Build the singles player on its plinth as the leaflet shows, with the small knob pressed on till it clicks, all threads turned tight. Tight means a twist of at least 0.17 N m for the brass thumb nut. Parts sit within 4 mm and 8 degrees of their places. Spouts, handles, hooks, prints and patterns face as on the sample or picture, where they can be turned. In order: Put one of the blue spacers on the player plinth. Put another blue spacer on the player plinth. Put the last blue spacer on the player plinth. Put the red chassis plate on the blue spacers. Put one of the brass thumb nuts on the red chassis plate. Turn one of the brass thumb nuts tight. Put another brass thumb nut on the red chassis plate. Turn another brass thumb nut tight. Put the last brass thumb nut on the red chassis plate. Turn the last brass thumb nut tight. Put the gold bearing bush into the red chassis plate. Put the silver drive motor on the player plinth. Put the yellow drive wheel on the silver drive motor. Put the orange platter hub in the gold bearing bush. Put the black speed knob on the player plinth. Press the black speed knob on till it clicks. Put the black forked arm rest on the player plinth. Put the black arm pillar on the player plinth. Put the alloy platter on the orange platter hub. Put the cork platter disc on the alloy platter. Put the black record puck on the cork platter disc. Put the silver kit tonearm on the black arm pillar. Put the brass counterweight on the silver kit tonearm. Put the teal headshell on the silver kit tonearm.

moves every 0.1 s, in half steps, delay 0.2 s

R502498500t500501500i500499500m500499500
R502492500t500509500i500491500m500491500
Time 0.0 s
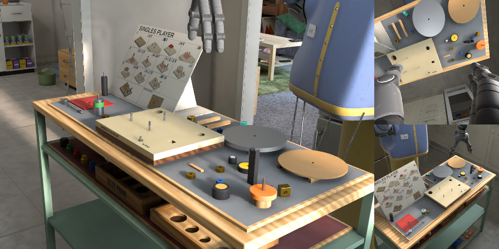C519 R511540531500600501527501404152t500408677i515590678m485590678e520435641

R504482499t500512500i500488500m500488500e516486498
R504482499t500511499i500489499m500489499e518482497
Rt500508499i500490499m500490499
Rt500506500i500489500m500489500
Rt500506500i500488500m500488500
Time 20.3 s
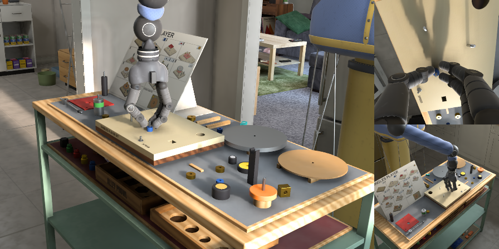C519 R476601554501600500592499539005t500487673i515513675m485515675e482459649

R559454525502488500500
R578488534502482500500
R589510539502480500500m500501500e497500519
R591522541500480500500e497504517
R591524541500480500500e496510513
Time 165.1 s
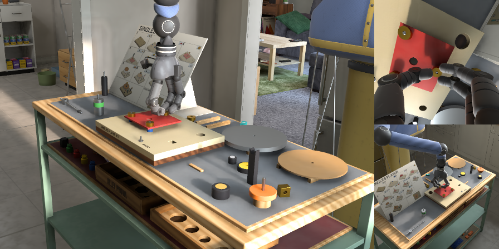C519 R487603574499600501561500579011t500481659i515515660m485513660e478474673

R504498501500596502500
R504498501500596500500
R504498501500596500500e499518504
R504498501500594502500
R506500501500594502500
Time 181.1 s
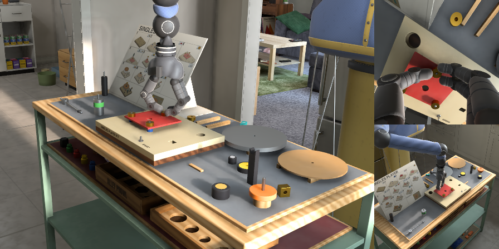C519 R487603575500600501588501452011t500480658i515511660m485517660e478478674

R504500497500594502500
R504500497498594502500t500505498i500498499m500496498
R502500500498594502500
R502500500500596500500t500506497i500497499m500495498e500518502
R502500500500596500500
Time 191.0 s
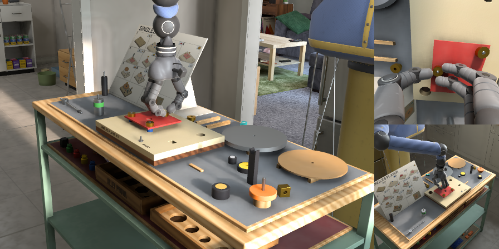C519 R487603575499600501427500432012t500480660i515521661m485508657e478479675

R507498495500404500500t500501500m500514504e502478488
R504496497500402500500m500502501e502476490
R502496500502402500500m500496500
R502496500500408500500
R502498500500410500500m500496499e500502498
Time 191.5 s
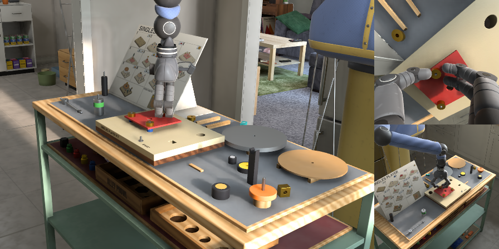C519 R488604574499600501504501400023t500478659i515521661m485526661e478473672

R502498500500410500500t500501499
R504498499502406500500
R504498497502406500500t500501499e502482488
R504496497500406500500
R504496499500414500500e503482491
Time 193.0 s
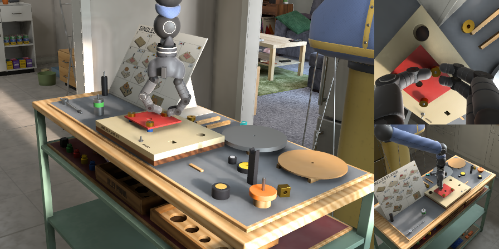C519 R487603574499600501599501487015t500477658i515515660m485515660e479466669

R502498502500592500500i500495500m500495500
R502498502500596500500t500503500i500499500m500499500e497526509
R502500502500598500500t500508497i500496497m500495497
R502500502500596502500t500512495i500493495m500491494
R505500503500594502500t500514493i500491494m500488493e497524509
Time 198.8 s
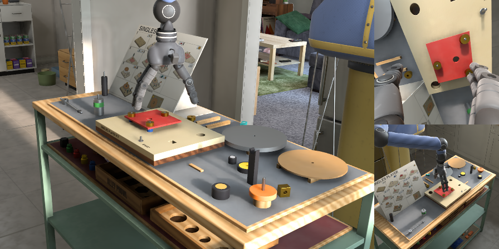C519 R487593574500600501405500468152t500408677i515589678m485590678e478475677

R519482517500492500500t500511500i500489500m500489500e504462510
R524488523500488500500t500508499i500490499m500489499e502474516
R524494527500486500500t500506500i500490500m500489500
R524500527500488500500t500506500i500489500m500489500
R524502525500488500500t500506500i500488500m500488500
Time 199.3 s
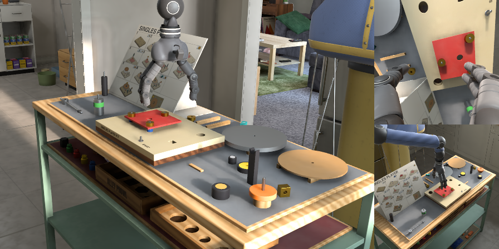C519 R490590578500600501407500462127t500424677i515573679m485573678e479469679

R524500525500488500500t500507500i500489500m500488500
R524500525502486500500t500508500i500489500m500488500
R526500526502486500500t500509500i500488500m500488500
R526500526500488500500t500509500i500488500m500488500
R524500527500488500500t500509500i500488500m500488500e502500524
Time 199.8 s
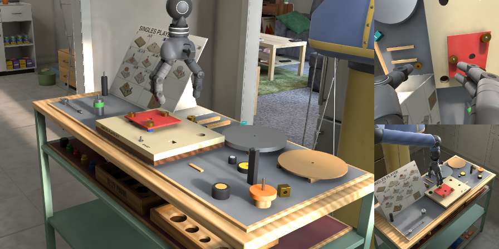C519 R496591585499600501413500451100t500434677i515557678m485555678e479470685

R524500525500488500500t500509500i500488500m500488500e503498518
R524500523500488498500t500509500i500488500m500488500
R524502525502486498500t500511500i500488500m500488500
R522504527502488500500t500511500i500487500m500488500
R522510523500490500500t500512500i500494500m500495500
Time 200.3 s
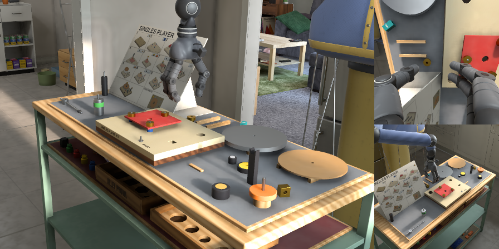C519 R502592592500600500419500441067t500448677i515538678m485537678e479470691

R519516519500490500500t500512500i500494500m500494500
R516524514500492500500t500513500i500496500
R512528510500494500500i500499500m500499500
R507530507t500507498i500493498m500494498e500518500
R502530502t500503500i500499500m500499500e499514496
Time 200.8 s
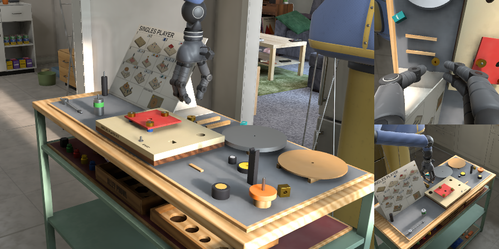C519 R507596598500600501426500433037t500466677i515526678m485525678e479473694

R504526499t500505499i500496499m500497499
R504522499t500512497i500493498m500493498
R504512499t500501500i500501500m500501500
R502502500i500504501
hold
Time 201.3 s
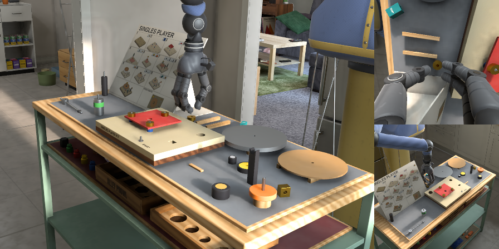C519 R508604599500600501426501432021t500477675i515520677m485521677e479477693

hold
hold
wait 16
R508514499
R510530498
R508532499
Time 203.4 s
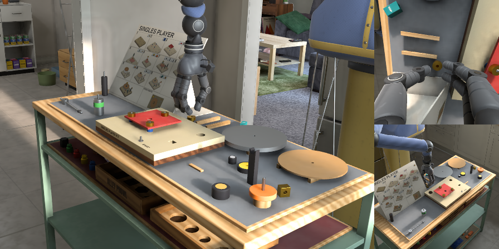C519 R508605599500600501426500432026t500475676i515524678m485523677e479477693

R504524499
R502512500
hold
hold
Rt500503500i500496500m500497500
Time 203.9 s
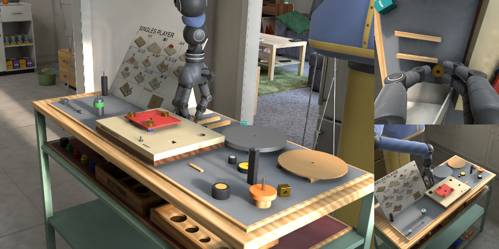C519 R508612599500600501426501432027t500475676i515524678m485523678e478482691

Rt500504500i500495500m500496500
Rt500504500i500495500
Rt500504500i500495500m500501500
Rt500499500i500495500
Rt500501500i500499500m500498500
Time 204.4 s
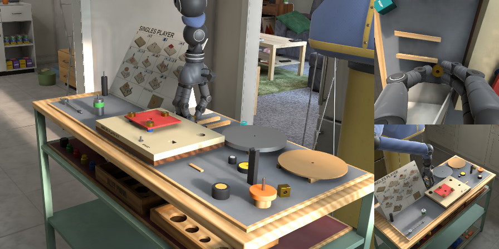C519 R508612599500600501426500432020t500478676i515520678m485521678e479482692

Rt500505498i500497498m500495499
hold
Rt500506498i500497499m500496499
Rt500507498i500497499m500495499
R504494499i500496499m500494498
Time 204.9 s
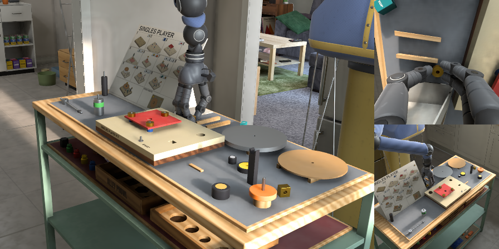C519 R509612599500600501426500432018t500479676i515517677m485521678e478482692

R504482499t500507498i500495499m500493498
R502466498i500494498m500492497
R490444487502490500500t500508497e500466502
R476428475502478500500t500509497i500494498m500491498e501452492
R466436463500468500500t500510497i500494498m500491498e502460484
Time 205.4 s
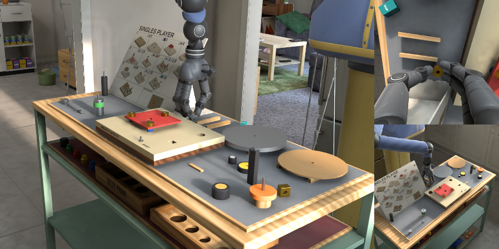C519 R508607598500600501427501432016t500480676i515517678m485521678e479480692

R461456459500464500500t500511496i500493498m500490497e501474478
R459470458500464500500e500482474
R457474456500464500500
R459476458500462502500
R459476458500462502500
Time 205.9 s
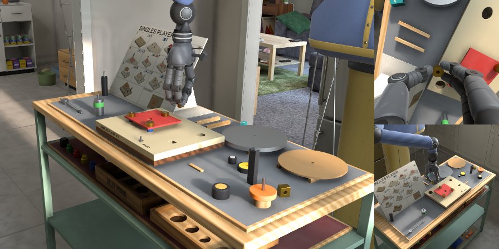C519 R498595588500600501451501413016t500480676i515517678m485521678e479470687

R459476456500462500500
R459476458500464500500e502480463
R459478458498464502500
R459480456498464502500
R459488460500464502500
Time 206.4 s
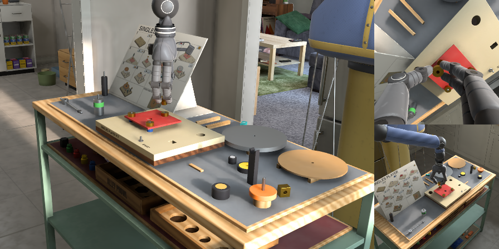C519 R485589576500600501485501401016t500480676i515517678m485521678e479465677

R464496463500466500500
R473512470500474500500
R483526480500484502500e500512474
R493528491498492502500e500514484
R500522498
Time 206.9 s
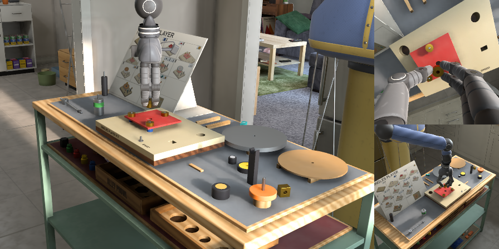C519 R475590567500600502515502401016t500480676i515517678m485521678e480464667

hold
R504502501
hold
hold
hold
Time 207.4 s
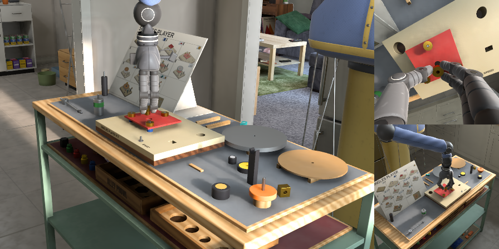C519 R475594566500600501517501401016t500480676i515517678m485521678e479466666

R506502501496500503500
R510508502495500505500
R513512504495500505500
R509512503496500503500
R504512499
R504512499
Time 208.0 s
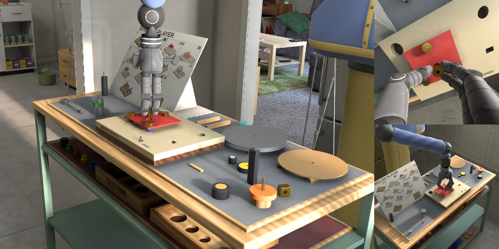C519 R476597566497600498517498401016t500480676i515517678m485521678e479467668

R504506499
hold
hold
Rt500505498i500497499m500495498
Rt500499500i500499500m500499500
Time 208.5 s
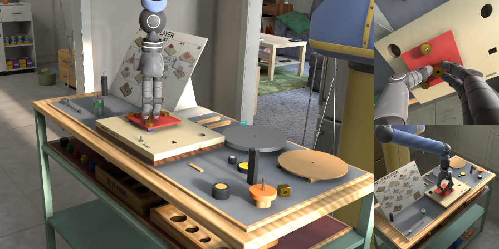C519 R476599566497600497517498401016t500481676i515517678m485521678e479469668

Rt500499500i500502500m500501500
Rt500498500i500503500m500503500
Rt500497500i500504500m500504500
Rt500495500i500507500m500505500
Ri500506500m500503500
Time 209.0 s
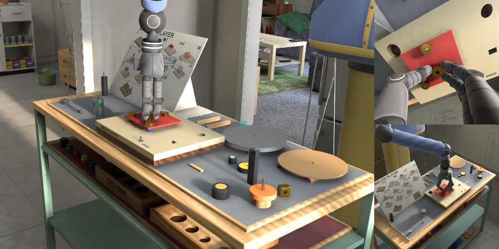C519 R476599566497600497517498401021t500478676i515519678m485523678e479469668

Rt500496500m500501500
hold
Rt500499500
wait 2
R502490500
R502480500502500498500
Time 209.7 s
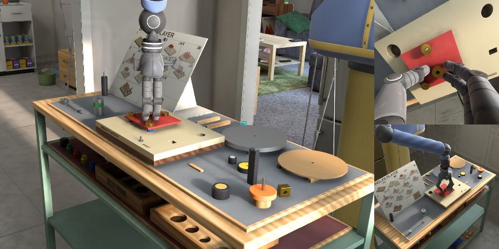C519 R476599566497600497517498401031t500472676i515525678m485526678e479469668

R500472500504500497500
R500472498504500497500
R500478498504500497500
hold
R504496499
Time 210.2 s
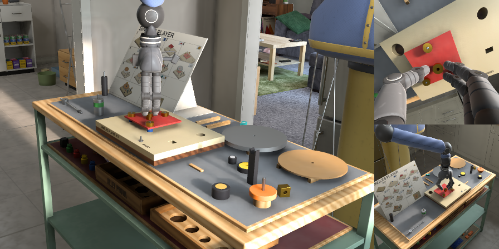C519 R476595566499600499517499401031t500472676i515525678m485526678e479467668

hold
hold
R504496499t500504500i500495500m500495500
hold
Rt500504500i500495500m500495500
Rt500504500i500495500m500495500
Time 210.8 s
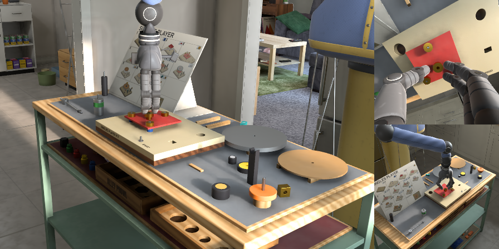C519 R475594566500600500517500401031t500472676i515525678m485526678e479466667

Rt500504500i500495500m500495500
Rt500504500i500495500m500495500
Rt500504500i500495500m500494500
Rt500504500i500495500m500494500
Rt500504500i500495500m500494500
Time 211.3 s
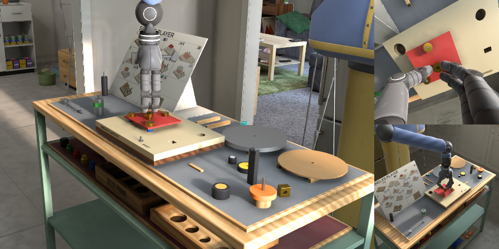C519 R476594566500600500517500401015t500480676i515516678m485517678e479466667

Rt500504500i500495500m500494500
Rt500504501i500495500m500495500
Rt500504501i500496500
Rt500505500
Rt500503499i500498499m500497499
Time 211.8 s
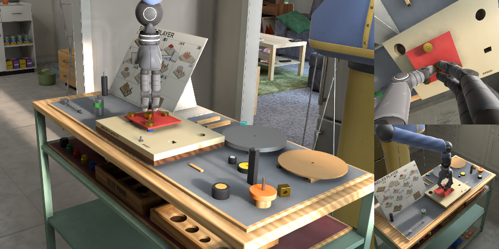C519 R476594566500600500517500401000t500486676i515509678m485509678e479466667

Rt500513494i500490496m500490496
Rt500522488i500482491m500482491
R502502500t500529482i500477487m500477487
R502514500t500521488i500483491m500483491e499510494
R504522499t500515491i500487494m500487493e499514492
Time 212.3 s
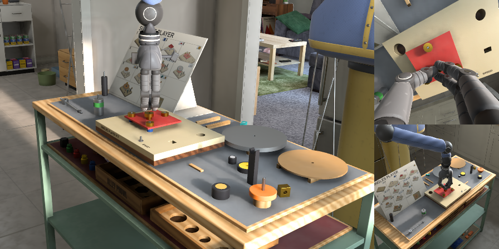C519 R476594566500600500517500401000t500494675i515504677m485503677e479466667

R504524499t500510494i500492496m500492496e499516492
R502528500t500519488i500485492m500485492
R502530502t500525484i500480489m500480489
R502534502t500525485m500479489
Rt500525486i500480490m500480490
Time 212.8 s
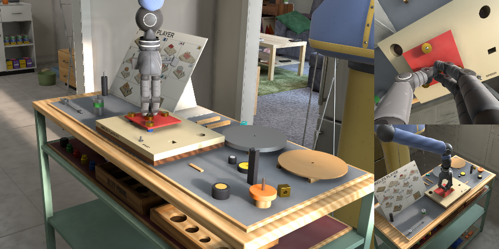C519 R476598566500600500517500401000t500494673i515502676m485502676e479468666

R501522504
R501504504
R503486504
R503468504
R504462501t500525485i500480489m500480489e502478510
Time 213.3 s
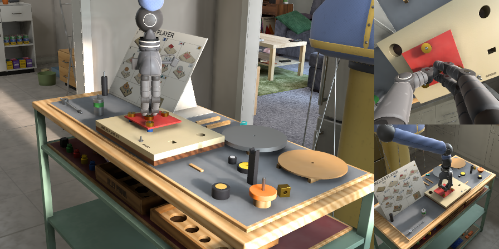C519 R476598566500600500517500401000t500495673i515502675m485502676e479468665

hold
hold
hold
hold
R502498500
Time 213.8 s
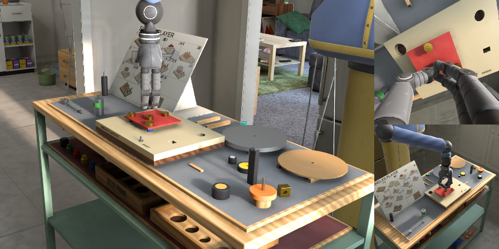C519 R476593566499600500517500401000t500495674i515502676m485502676e479465667

Rt500520488i500484491m500484491
Rt500515491i500488494m500488494
Rt500509494i500493496m500493496
R497492507500496500500t500506495i500496497m500496497
R485482519500490500500t500493499i500510500m500510500
R465476538500482500500t500478502i500523502m500522502
